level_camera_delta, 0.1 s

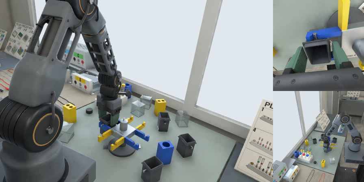R -76 484 721, 0 100 -1, 79 0 -61, 60. Base. Camera 591, 4 43 90, 100 -9 0

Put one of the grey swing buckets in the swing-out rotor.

R500500500500500500502 B500500500
